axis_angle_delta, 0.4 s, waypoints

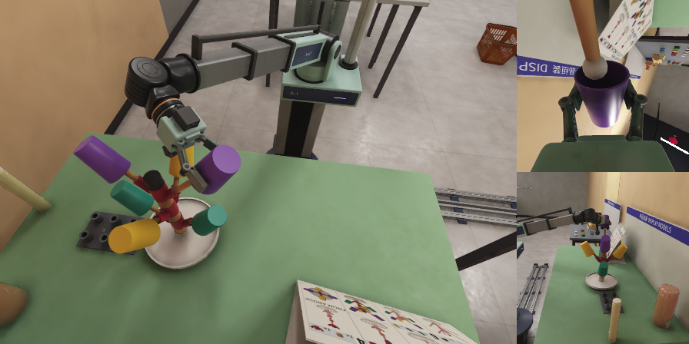R 863 -221 423, 61 71 -36, -79 55 -27, 61. Base. Camera 1118 -115 815, -57 -6 -82, -13 99 2

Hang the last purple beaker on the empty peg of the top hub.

position: -0.5 -3.5 -5.1; rotation: -0.54 0.27 -0.80 0.6; gripper: 5.8
base: 0.0 0.0 0.0
